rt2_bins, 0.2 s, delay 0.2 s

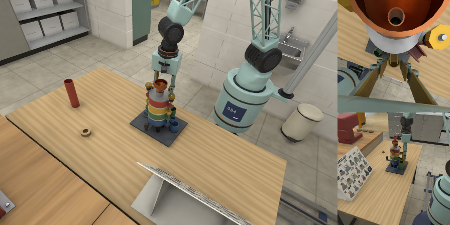R 469 -340 142, 0 -1 -100, 27 -96 1, 51. Base. Camera 1132 42 774, -64 -32 -70, -54 83 11

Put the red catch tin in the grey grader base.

0 115 121 146 128 128 128 165 128 128 128
